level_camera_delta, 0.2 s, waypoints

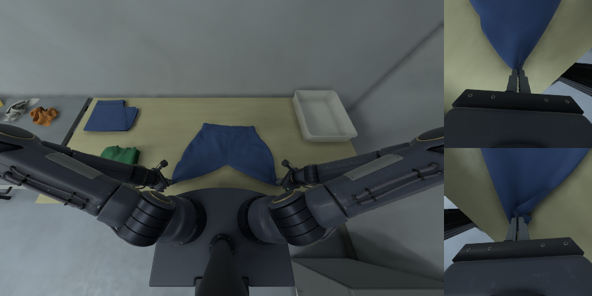R 299 771 209, -26 96 14, 65 7 76, 3. L -275 771 207, 25 96 14, 65 -6 -76, 3. Base. Head 0 62. Camera 814, 0 88 47, 100 0 0

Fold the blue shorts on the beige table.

R500515498500500500497 L500515497500500500499 B500500500 E500499
